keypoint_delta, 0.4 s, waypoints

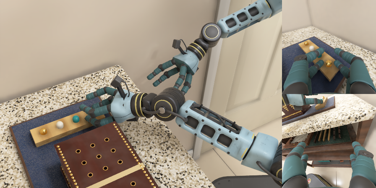R 81 775 837, -66 45 -60, -52 30 80, 112, tips 19 -66 131, 19 66 131, -19 66 131, -19 -66 131. L -128 689 663, -89 35 28, 30 0 95, 24, tips 19 20 131, 19 -20 131, -19 -22 132, -19 21 132. Base. Camera 1545, 0 69 72, 100 -1 0

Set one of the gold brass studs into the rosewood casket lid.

R500501500499500500499500500 L498502497495500486505500518t500491499i500510499m500510499r500491499 B499500500
